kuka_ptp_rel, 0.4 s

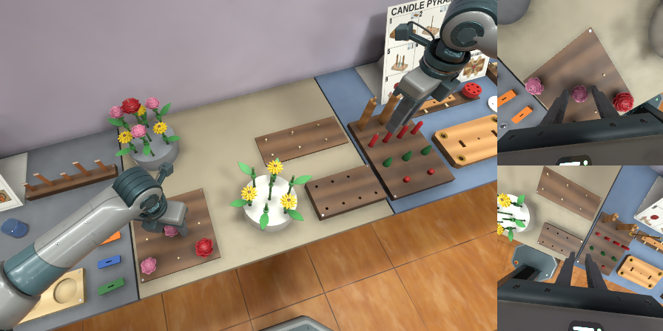R joints 123 51 -110 98 -70 93 26, 591 -343 247, 1 0 -100, 31 -95 0, 26. L joints 84 45 -87 108 85 -90 36, 581 237 31, 0 0 -100, -45 -89 0, 58. Torso joints 595. Base. Camera 298 90 793, 47 -12 -88, -29 -96 -2

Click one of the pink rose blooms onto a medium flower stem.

L: PTP_REL {A1 -0.05, A2 -0.12, A3 -0.03, A4 -0.08, A5 0.02, A6 -0.06, A7 0.02}
L: GRIP(33.5)
